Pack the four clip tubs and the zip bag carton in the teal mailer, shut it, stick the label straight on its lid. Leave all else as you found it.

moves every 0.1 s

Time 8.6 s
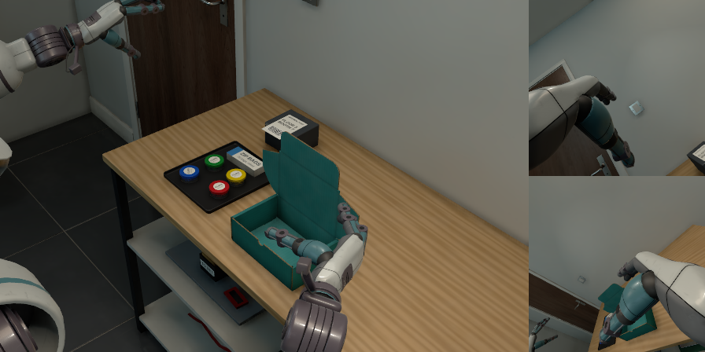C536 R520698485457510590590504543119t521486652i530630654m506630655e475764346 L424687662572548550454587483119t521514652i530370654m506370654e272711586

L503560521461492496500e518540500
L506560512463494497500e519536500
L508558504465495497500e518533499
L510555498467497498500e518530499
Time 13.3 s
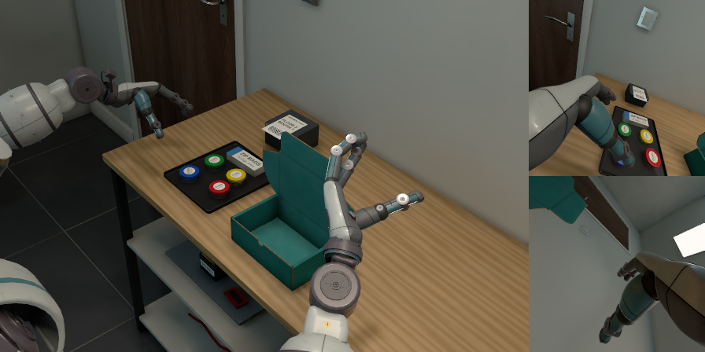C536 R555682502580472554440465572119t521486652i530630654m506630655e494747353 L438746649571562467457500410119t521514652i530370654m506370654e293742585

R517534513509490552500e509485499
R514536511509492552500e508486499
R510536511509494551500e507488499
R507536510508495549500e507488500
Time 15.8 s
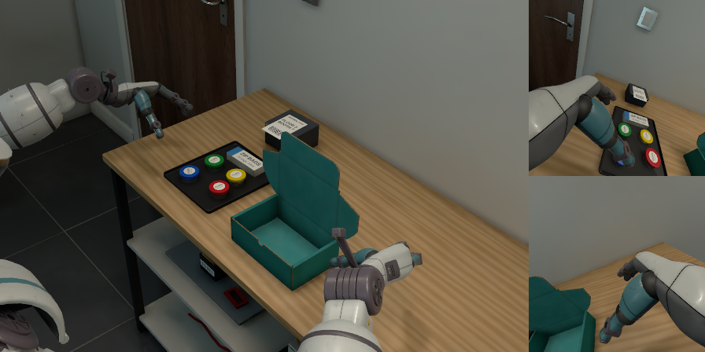C536 R554741510480561576597500526119t521486652i530630654m506630654e503729353 L438746649571562467457500410119t521514652i530370654m506370654e293742585

Li496500500m500535495
Li494500499m501564471
Li493500499m502563449
Lm503537447
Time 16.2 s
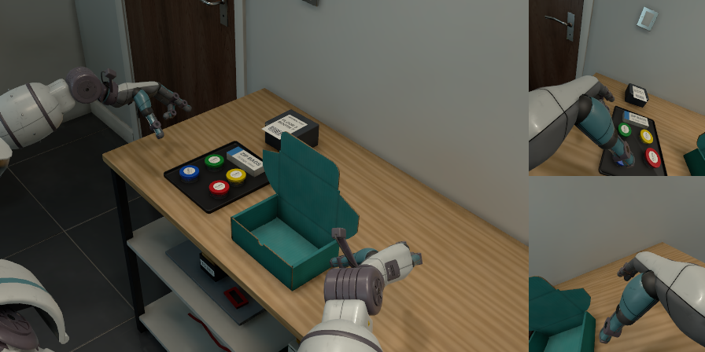C536 R554741510480562576597500526119t521486652i530630654m506630654e503729353 L438746649571562467457500410088t521514652i523371653m507440615e293742585

Lm502513467
hold
hold
Lm500500499
hold
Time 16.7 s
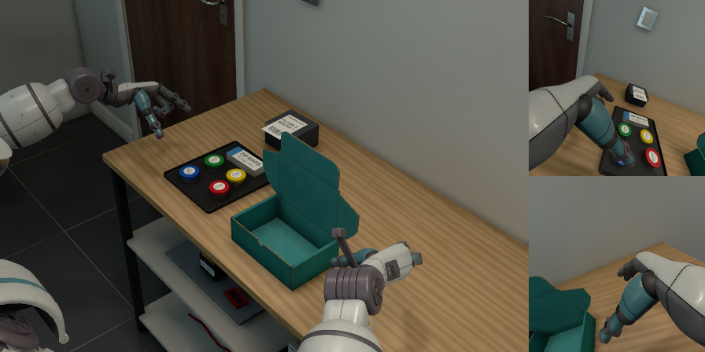C536 R554741510480562576597500526119t521486652i530630654m506630654e503729353 L438746649571562467457500410085t521514652i522370653m509446593e293742585

R501499502t500502501i500498501m500497500 L501500500500499500500t500498501i500510502
R502497507t500506501i500494501m500494500 L503502500500497500500t500494501i500513502
R505495515499498500500t500509501i500491501m500491500 L507505500500494501500t500491501i500515501
R509495525498497500500t500510501i500490500m500490500 L512510499501491503500t500489501i500512500
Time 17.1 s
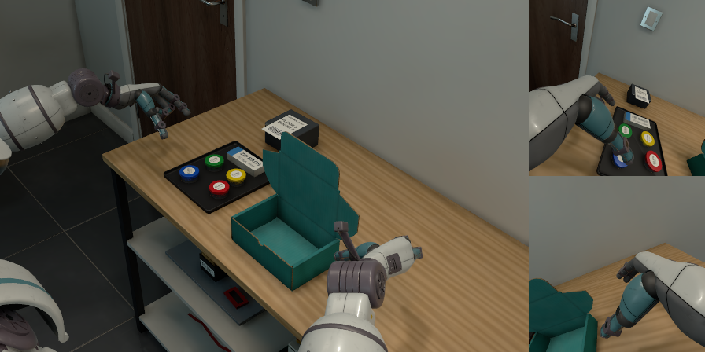C536 R554740513479562576596500527111t522492653i530623655m506624654e504730357 L440747650572562470461500408074t521509653i522384654m509446593e293743585

R512498532498496500500t500510500i500490500m500489500 L516516499501488504500t500489501i500511500
R513505536499496499500t500511500i500490500m500489500 L518525499501486504500i500506500
R512510533499496499500t500511500i500490500m500489500e509507535 L519530499501485504500t500496498i500506500
R509512525499497499500t500511500i500490500m500489500 L518533498502486503500t500494499
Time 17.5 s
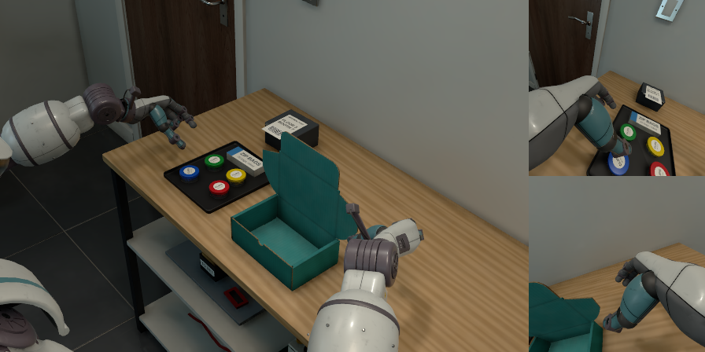C536 R560742528474564572594500533081t522507653i530608655m506609654e509734372 L448758650573567485481499402056t522497653i522395654m509446593e301751583

R506508515t500511500i500489500m500489500 L514530499502489503500t500491499
R502506507499500500500t500510500i500489500m500489500 L509525499501492502500t500498500i500503500
R501501502500500500500t500510500i500489500m500489500 L506514499501495501500t500491500i501510500m500500498
Rt500509500i500489500m500489500 L502508499t500497500i499500500m499500500
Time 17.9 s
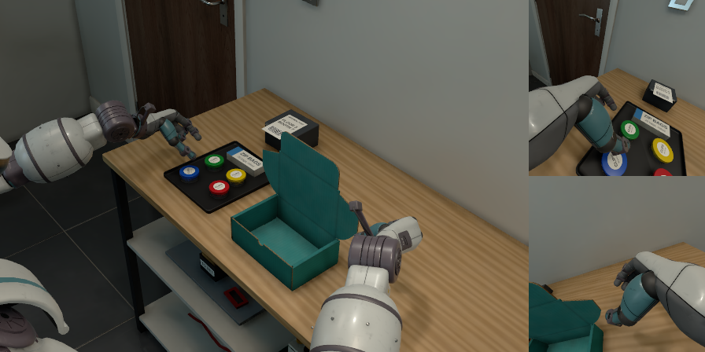C536 R561744531474564572594500534054t522520653i530594655m506595654e510735377 L451767650572569494491500400044t522489653i522402654m509446592e307759579

Rt500509500i500489500m500489500 Lt500496500m499500500
Rt500509500i500494500m500494500 L500500500i499494500m500500501
Rt500509500i500494500m500495500
Rt500501500m500498500
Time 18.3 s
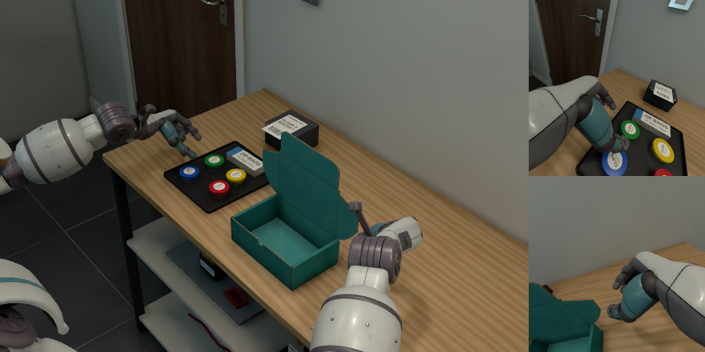C536 R561744531474564572594500534037t522529653i530586655m506587655e510735377 L451767650572569494491500400045t522487653i521397654m508446593e308760579

Rt500508498i500491498m500495499
Rt500501500i500499500m500498500 L501501500
Rt500503500i500498500m500499500 L504504500
Rt501509498i500496499m500498499 L507508499
